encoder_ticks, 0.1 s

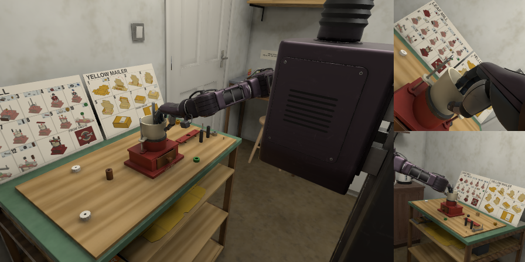R joints 66 41 -91 121 1 -74 80, 529 -60 181, 47 -2 -88, 86 22 46, 22, tips 13 21 104, 18 56 106, 2 55 105, -11 55 102, -24 56 92. Torso joints 720. Base. Camera -35 441 523, 57 -70 -43, -76 -65 5
2804,2509,1008,3428,2061,1203,2960,22,13,21,104,18,56,106,2,55,105,-11,55,102,-24,56,92,720,0,0,2048

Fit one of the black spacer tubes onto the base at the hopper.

2818,2512,1018,3441,2081,1193,2950,20,12,23,105,18,56,106,2,55,105,-10,56,101,-23,58,91,720,0,0,2048
